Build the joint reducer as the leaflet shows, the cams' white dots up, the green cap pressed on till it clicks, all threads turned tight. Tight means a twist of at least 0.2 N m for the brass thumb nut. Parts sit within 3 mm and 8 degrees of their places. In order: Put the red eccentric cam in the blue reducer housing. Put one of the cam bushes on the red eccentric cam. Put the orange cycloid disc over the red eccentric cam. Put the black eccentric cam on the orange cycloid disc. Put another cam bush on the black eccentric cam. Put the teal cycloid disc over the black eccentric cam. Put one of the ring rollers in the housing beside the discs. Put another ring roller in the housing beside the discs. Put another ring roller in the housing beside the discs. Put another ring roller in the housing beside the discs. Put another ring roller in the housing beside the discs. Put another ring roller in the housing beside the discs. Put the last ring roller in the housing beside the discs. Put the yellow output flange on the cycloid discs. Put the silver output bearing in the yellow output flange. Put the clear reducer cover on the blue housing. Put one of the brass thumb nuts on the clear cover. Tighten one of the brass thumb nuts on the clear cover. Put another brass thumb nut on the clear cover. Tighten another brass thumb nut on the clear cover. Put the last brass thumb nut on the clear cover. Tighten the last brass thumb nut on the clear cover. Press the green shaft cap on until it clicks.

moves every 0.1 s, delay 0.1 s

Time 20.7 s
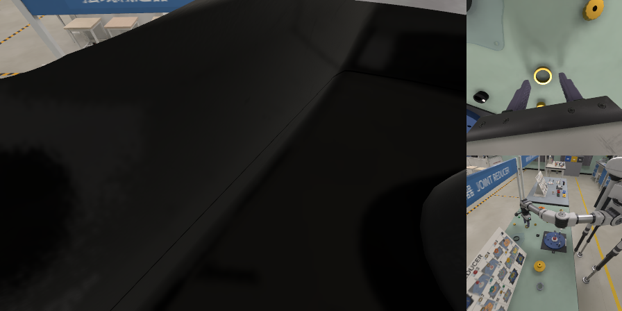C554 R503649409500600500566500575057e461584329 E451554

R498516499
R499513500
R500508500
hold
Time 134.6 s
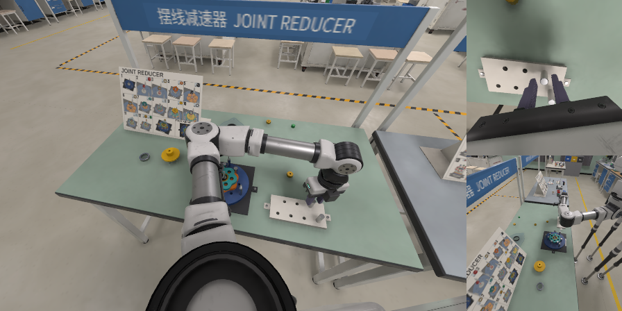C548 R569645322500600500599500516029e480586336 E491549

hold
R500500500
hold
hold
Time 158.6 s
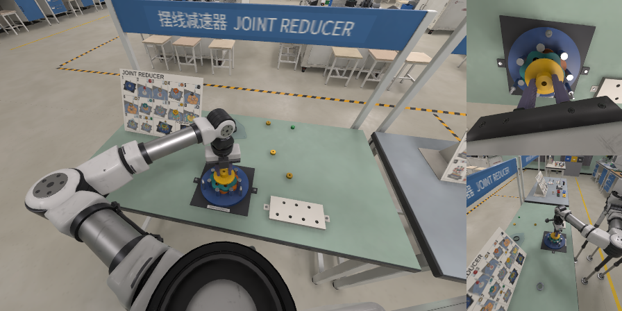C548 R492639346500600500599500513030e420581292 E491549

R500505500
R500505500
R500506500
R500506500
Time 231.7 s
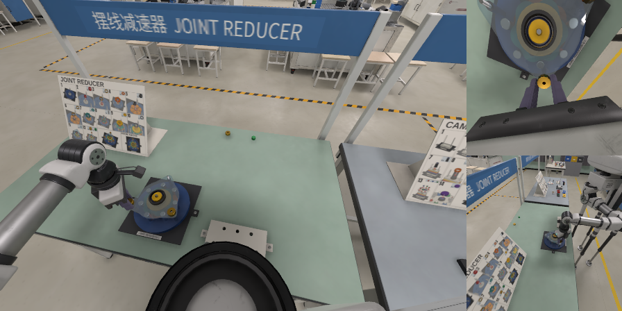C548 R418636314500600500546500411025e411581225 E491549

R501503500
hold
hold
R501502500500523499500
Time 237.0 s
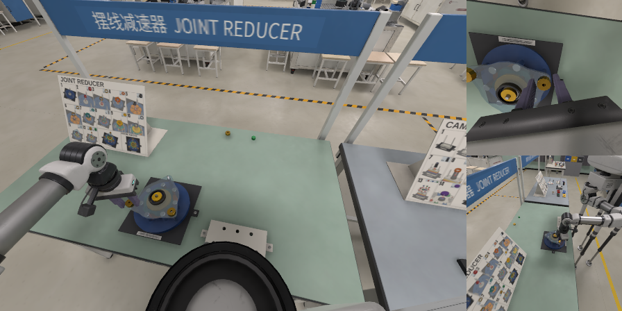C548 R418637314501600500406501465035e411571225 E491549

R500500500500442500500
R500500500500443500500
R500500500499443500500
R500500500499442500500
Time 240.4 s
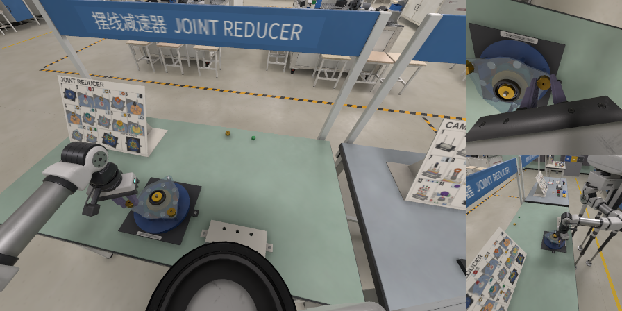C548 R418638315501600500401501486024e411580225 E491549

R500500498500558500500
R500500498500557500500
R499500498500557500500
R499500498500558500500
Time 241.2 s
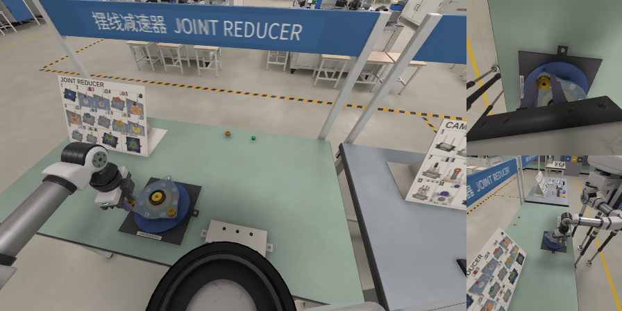C548 R418638315501600500507500600024e411578225 E491549

R499500499500557500500
R499500499500558500500
R499500499500558500500
R499500499500554500511
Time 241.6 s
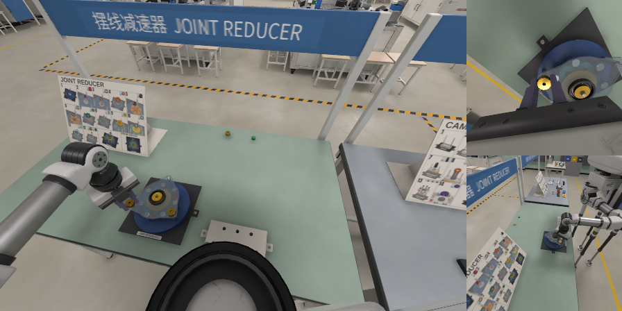C548 R418638314501600500572500570024e411578225 E491549

R499500500500534500500
R499500500500513500500
Re500507498
hold
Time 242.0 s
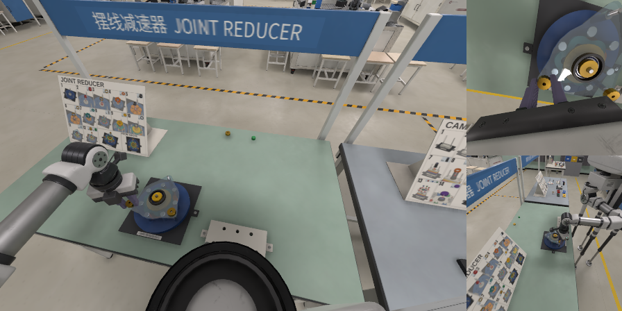C548 R418638314501600500597500525035e411578225 E491549

hold
hold
hold
R501501500500477500500
R501500500500454500500
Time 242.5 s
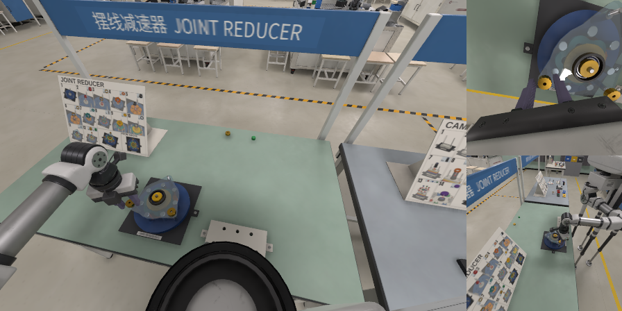C548 R418638314501600500596499528035e411578225 E491549

R500500500500443500500
R500500500500442500500
R500500500500442500500
R500500500500443500500
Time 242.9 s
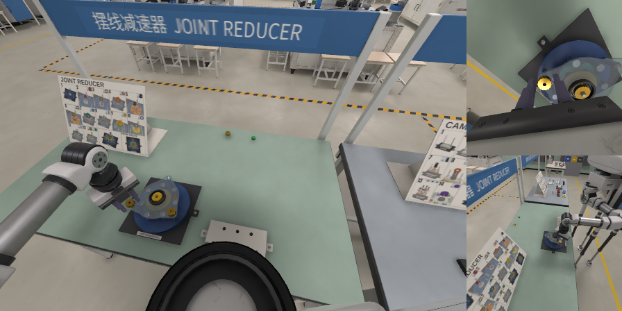C548 R418638314501600500554500584035e411578225 E491549

R500500500500443500500
R500500500500442500500
R500500500500442500500
R500500500500443500500
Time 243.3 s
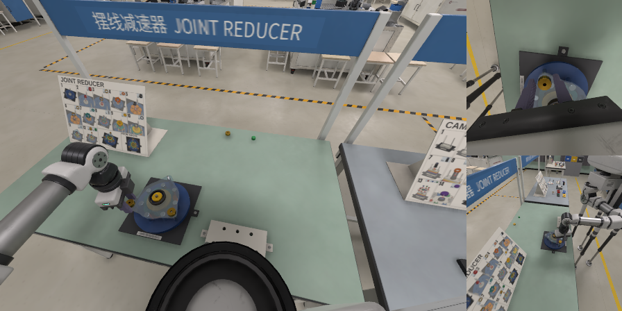C548 R418638314501600500474500597035e411576225 E491549

R500500500500443500500
R500500500500442500500
R500500500500442500500
R500500500500443500500
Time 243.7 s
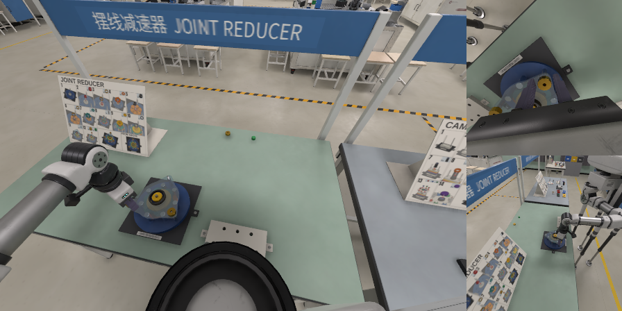C548 R418638314501600500407501536035e411574225 E491549

R500500500500443500500
R500500500500442500500
R500500500500442500500
R500500500500443500500
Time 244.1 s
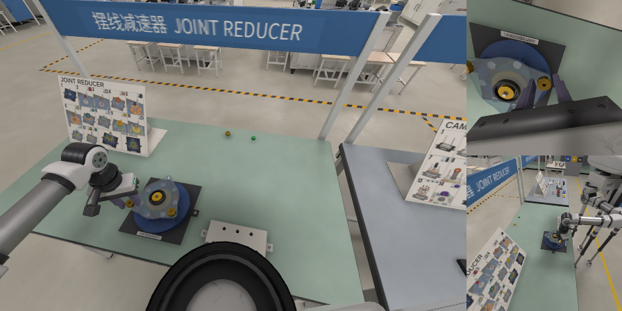C548 R418638314501600500411501455035e411573225 E491549

R500500500500443500500
R500500500500442500500
R500500500500442500500
R500500500500443500500
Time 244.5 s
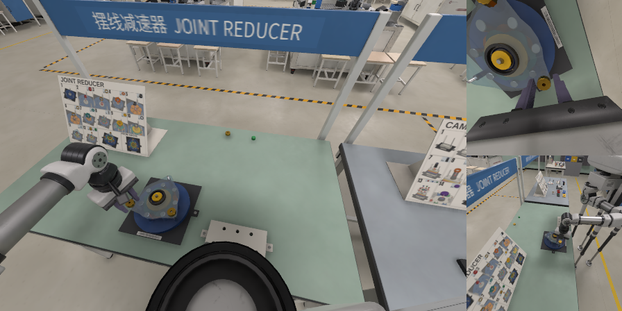C548 R418638314501600500474500403035e411570225 E491549

R500500500500443500500
R500500500500442500500
R500500500499442500500
R500500500499446500500
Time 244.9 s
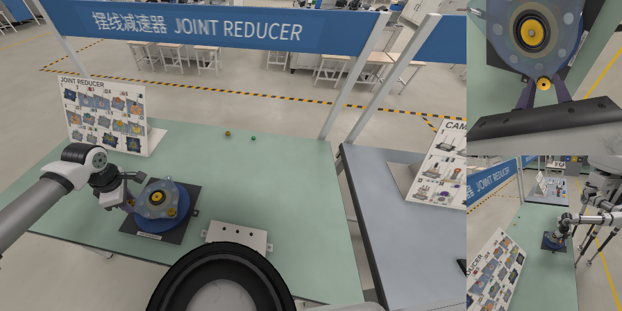C548 R418638314501600500545500411035e412568225 E491549

R500500500500466500500
R500500499500487500500
hold
R500500500500500500465
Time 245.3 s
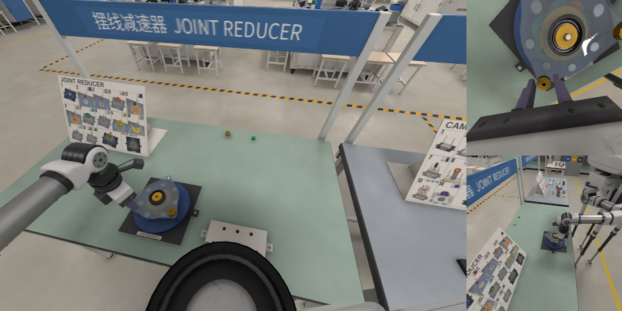C548 R418638314501600500583499445035e412566225 E491549

hold
hold
hold
hold
hold
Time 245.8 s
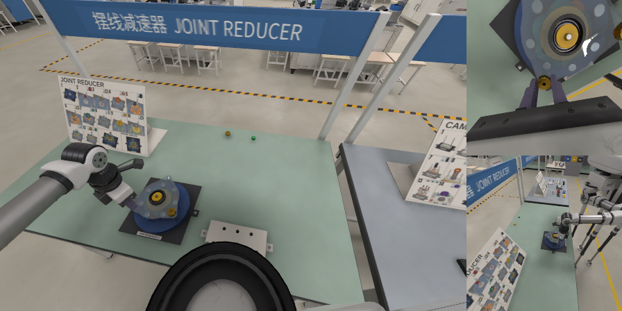C548 R418638314501600500583499445025e412566225 E491549

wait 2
R500500500500524500500
R500500500500547500500
R500500500500557500500
R501500500500557500500
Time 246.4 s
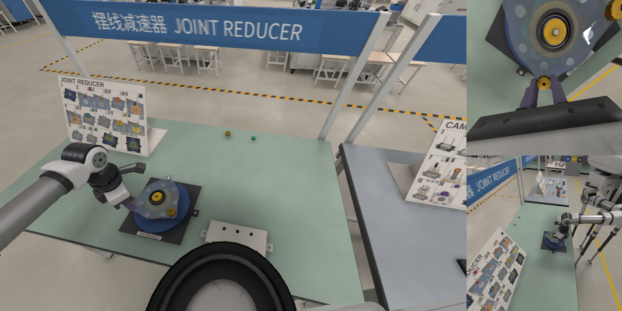C548 R418638314500600500552500415025e412567225 E491549

R501500499500557500500
R501500499500558500500
R501500499500558500500e500507499
R501500499500558500500
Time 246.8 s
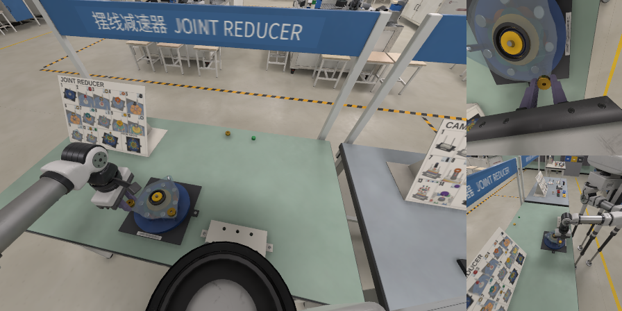C548 R418638314500600500482500402025e412568225 E491549

R501500499500557500500
R501500498500557500500
R501500498500558500500
R500500498499558500500
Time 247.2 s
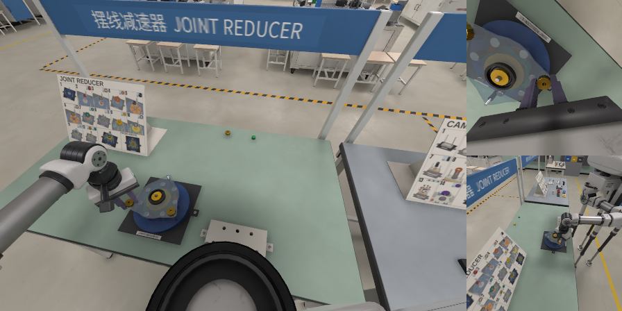C548 R418637315500600501410501456025e411570225 E491549

R500500498499557500500
R500500498499557500500
R500500498499558500500
R500500498500558500500
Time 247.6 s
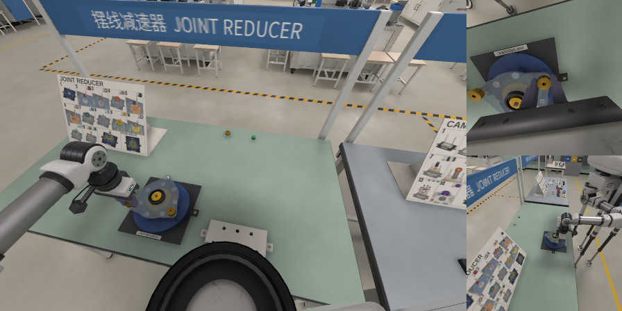C548 R418637315501600501407501537025e411571225 E491549

R499500498500557500500
R499500498500557500500
R499500498500558501500
R499500498500558501500
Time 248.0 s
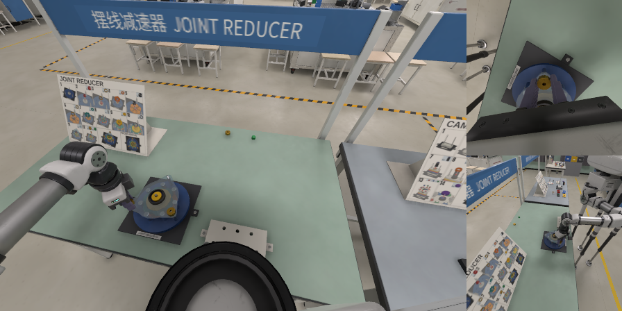C548 R418637315501600501466500594025e411572224 E491549

R499500499500557501500
R499500499500557501500
R499500499500558501500
R499500499500558500500
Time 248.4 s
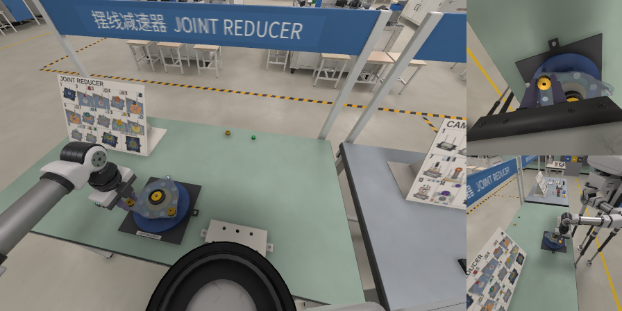C548 R418637314501600500547499588025e411573225 E491549

R499500499500557500500
R499500499500553500510
R499500500500534500500
R499500500500514500500
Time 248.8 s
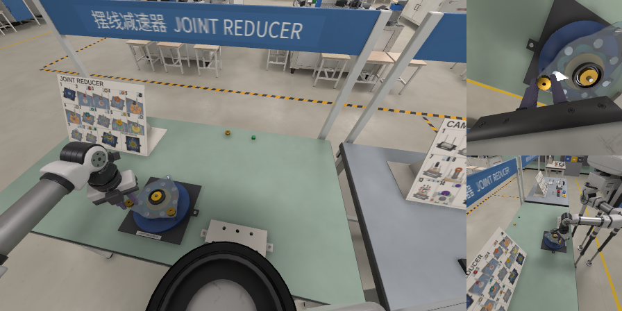C548 R418637314501600500595499530025e411573225 E491549

hold
hold
hold
hold
hold
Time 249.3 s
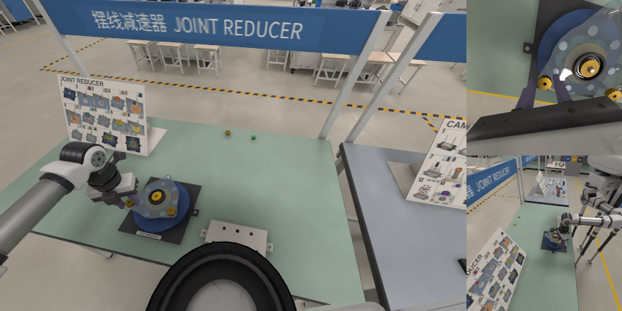C548 R418637314501600500597499525035e411573225 E491549

R500500500500476500500e500502500
R500500500500453500500
R500500500500443500500
R500500500500443500500e500499500
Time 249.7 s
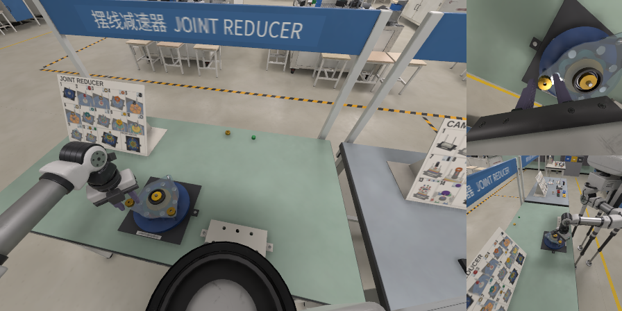C548 R418637314501600500578499563035e411574225 E491549

R501500500500443500500
R501500500500442500500
R500501500500442500500
R500500500500443500500e500500500
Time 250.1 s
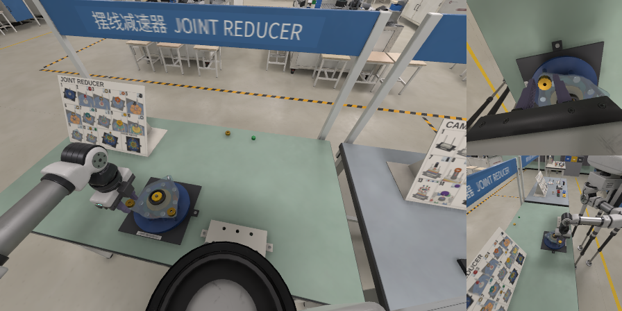C548 R418638314501600500495500600035e411573225 E491549

R500500500500443500500
R500500500500442500500
R500500500500442500500
R500500500500443500500
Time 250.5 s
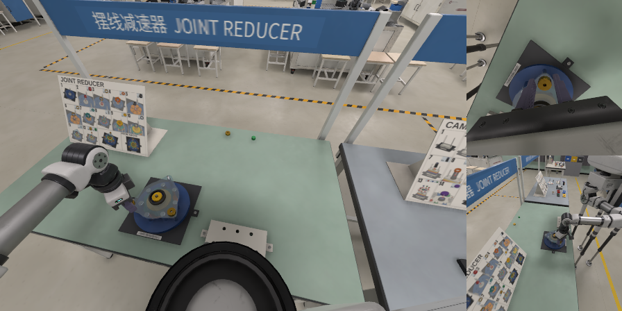C548 R418638314500600500422500563035e411572225 E491549

R500500500500443500500e500499500
R500500500500442500500
R500500500500442500500
R500500500500442500500
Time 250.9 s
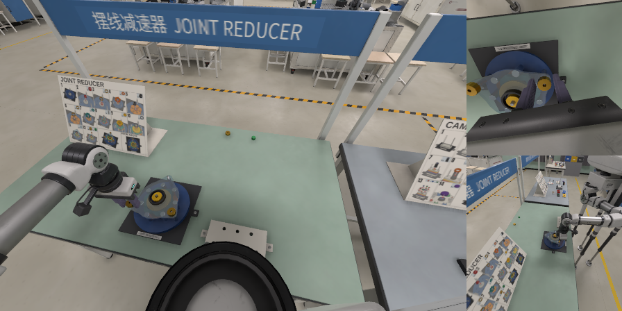C548 R418638314500600500400500495035e411572225 E491549

R500500500500443500500
R500500500500443500500e500500499
R499500500500442500500
R499500500500442500500
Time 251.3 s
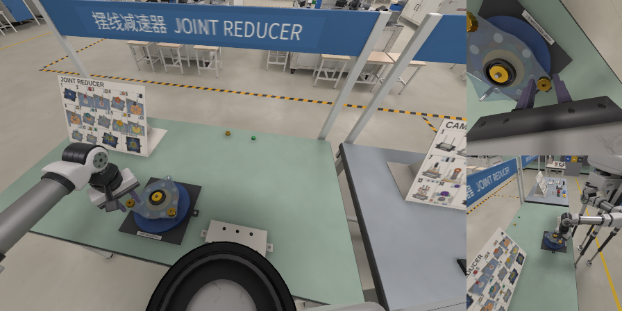C548 R418638314501600500445500416035e411570225 E491549

R500500500500443500500
R501500500500443500500
R500500500500442500500e500498500
R500500500500442500500
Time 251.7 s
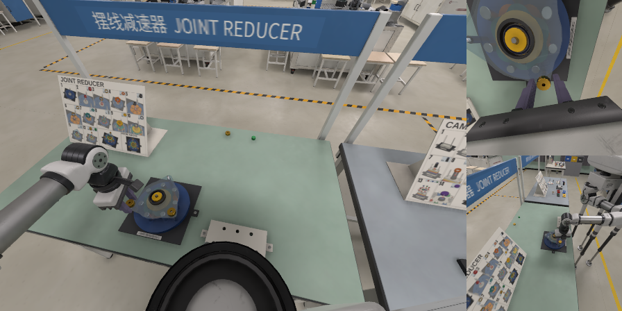C548 R418638314501600500525500403035e411568225 E491549

R500500500500443500500
R500500500500447500500
R500500500500466500500
R500500500500486500500
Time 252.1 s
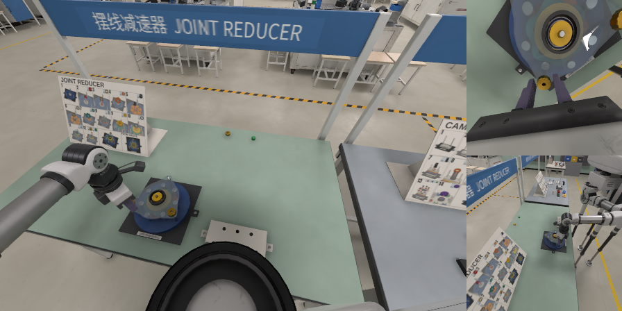C548 R418638314501600500582500443035e412567225 E491549

hold
R500500500500500500465
hold
hold
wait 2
